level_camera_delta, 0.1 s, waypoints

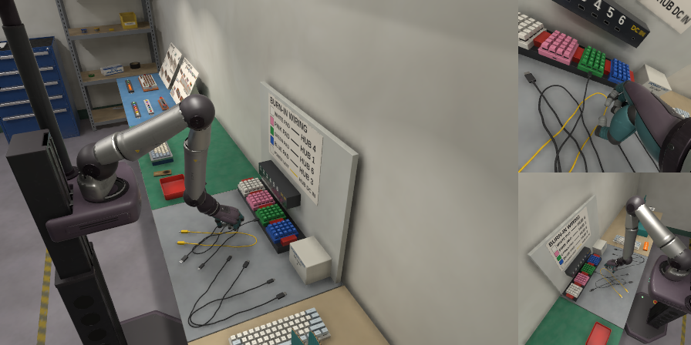R -131 954 1099, -2 99 16, 99 -1 16, 11, tips 18 29 106, 18 65 108, 6 43 74, -10 40 66, -22 39 60. Base. Camera 1838, -1 54 84, 100 2 0

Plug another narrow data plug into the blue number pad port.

R493500493501476500501t500499500i500500500m500500499r500501499l501500499 B500500500
